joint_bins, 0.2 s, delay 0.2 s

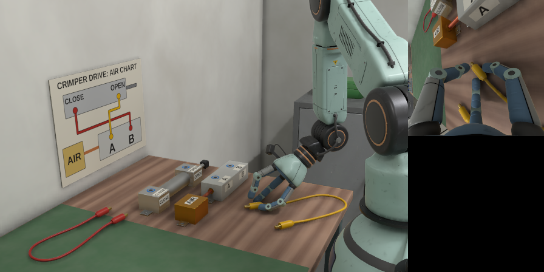R joints 55 50 124 83 54 3, 339 -191 24, 58 49 -65, -49 -42 -76, 28, tips 0 -22 147, 19 11 147, -19 11 146. Torso joints 307. Base. Camera -81 837 557, 47 -83 -31, -88 -48 -2

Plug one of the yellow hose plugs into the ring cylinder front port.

127 129 128 129 128 127 50 128 128 128 128 128 128 128 128 128 128 128 128 128
